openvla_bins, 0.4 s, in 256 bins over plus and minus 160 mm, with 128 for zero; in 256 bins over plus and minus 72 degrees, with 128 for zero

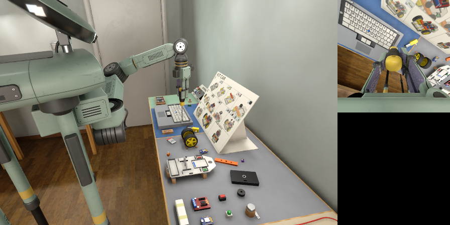R 71 -101 1017, 5 89 44, 63 32 -71, 31. Base. Camera 555, -5 -90 -44

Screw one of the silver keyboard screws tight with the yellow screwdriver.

129 129 126 132 207 167 46 128 128 128
